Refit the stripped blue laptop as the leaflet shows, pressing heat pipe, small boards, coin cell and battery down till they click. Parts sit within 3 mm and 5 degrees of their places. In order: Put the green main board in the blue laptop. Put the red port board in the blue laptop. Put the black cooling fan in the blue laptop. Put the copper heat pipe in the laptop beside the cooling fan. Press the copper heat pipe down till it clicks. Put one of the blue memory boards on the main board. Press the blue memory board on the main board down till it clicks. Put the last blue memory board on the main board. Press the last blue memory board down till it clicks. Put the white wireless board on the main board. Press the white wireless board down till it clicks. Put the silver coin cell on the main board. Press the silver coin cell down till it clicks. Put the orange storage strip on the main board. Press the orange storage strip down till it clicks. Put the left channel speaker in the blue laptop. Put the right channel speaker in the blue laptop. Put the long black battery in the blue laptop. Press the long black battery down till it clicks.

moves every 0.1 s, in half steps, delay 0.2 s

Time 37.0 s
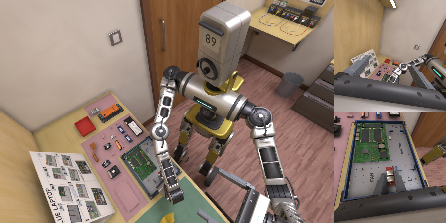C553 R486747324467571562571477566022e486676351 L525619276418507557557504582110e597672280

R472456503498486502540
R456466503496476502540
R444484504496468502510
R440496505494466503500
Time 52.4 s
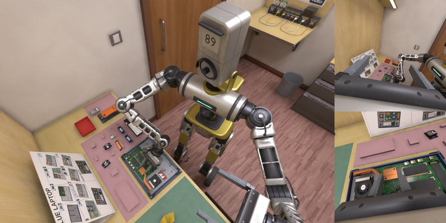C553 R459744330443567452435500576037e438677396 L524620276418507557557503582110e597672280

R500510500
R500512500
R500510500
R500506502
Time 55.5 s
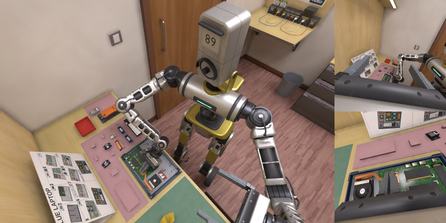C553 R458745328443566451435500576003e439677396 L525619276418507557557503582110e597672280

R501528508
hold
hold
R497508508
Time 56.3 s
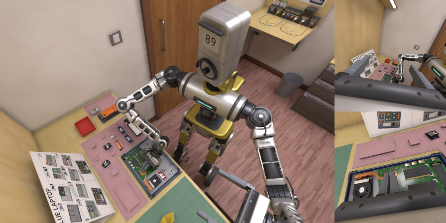C553 R457744329443566451435500576009e438677397 L524620276418507557557503582110e597672280

R451492586500500500500
R448500590
R450500592
R450500592502500498500
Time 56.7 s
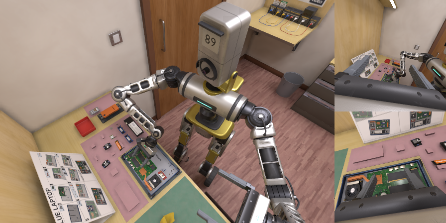C553 R449738343444567451435500576076e432669412 L524620276418507557557503582110e597672280

R450502590
R448502590
R450502590
R457506579
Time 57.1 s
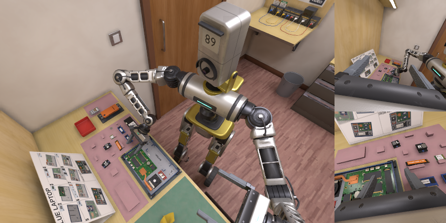C553 R438738363444568452435500576076e433662438 L524619276418507557557503582110e597672280

R467514562
R482526534
R493532511
R498522500
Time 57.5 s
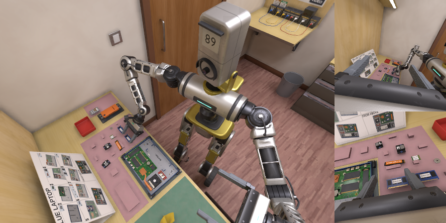C553 R429740380444568452435500576076e440656458 L525619276418507557557503582110e597672280

hold
hold
hold
R500508498502498500500
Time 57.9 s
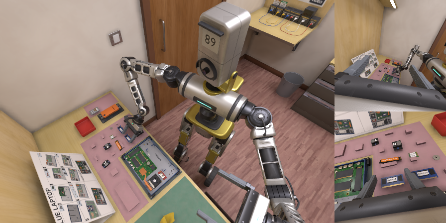C553 R428744382444568452435500576076e440657456 L524620276418507557557503582110e597672280

R500516498
R498520500
R500518500e497510494
hold
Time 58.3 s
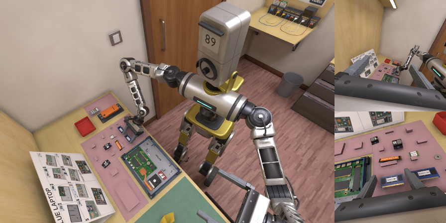C553 R428746381445568452434500575076e439657455 L524620276418507557557503582110e597672280

hold
hold
hold
R500502500500500500488
hold
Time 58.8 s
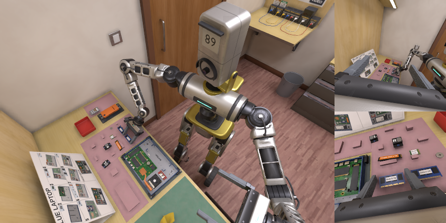C553 R428748381445568452434500575076e439659454 L524620276418507557557503582110e597672280

R500500500
hold
R500498500500500500496
R500482500
R502464496
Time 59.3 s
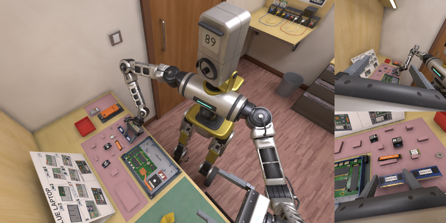C553 R428748381445568452434500575067e439659454 L524620276418507557557503582110e597672280

R512454483
R526452465
R542468443
R553490430
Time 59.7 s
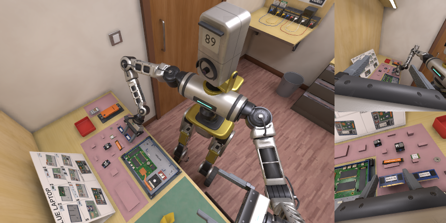C553 R430740379445568452434500575067e440657457 L524619276418507557557503582110e597672280

R556500423
R558502423
R558502425
R553502430e495538398
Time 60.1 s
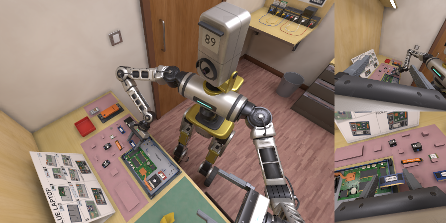C553 R441738363445568452434500575067e434663443 L524620276418507557557503582110e597672280

R542510443e501530415
R530520460
R514528480
R504530496
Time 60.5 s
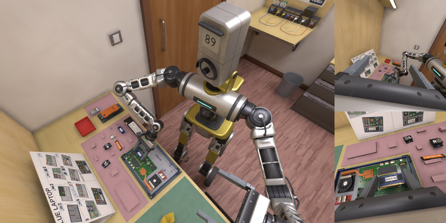C553 R452739349445568452434500575067e433672422 L524620276418507557557503582110e597672280

R500522502
R500510500
hold
hold
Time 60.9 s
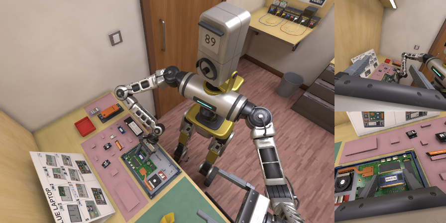C553 R453744348445568452434500575067e434676418 L524620276418507557557503582110e597672280

hold
R500504502500502500500
R502506502
R502508500
R500510500
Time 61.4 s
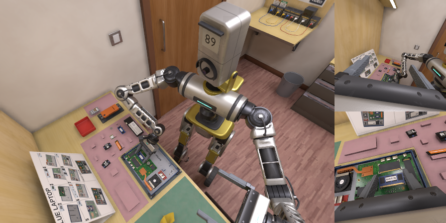C553 R453745348445568452435500576067e434676417 L524620276418507557557503582110e597672280

R500508500
hold
hold
R500502500500500498510
R500502500500500498506
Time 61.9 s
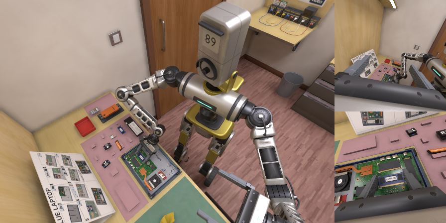C553 R453746348444568453435499576067e435677417 L525619276418507557557503582110e597672280

hold
hold
hold
hold
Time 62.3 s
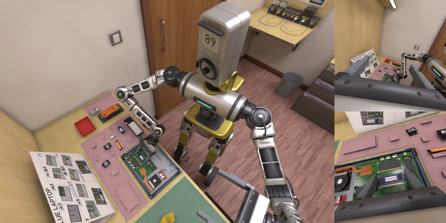C553 R453747348445568453435500576073e434677417 L524620276418507557557503582110e597672280

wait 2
R500498500
R500490500
R500484502
R505486506
R507494507
R506498503
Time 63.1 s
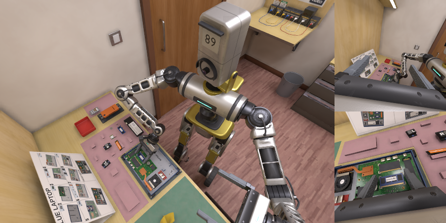C553 R453744348445568452435500576073e434676417 L524620276418507557557503582110e597672280

R502500502
hold
R500500500500500500460
R500500500500500500460
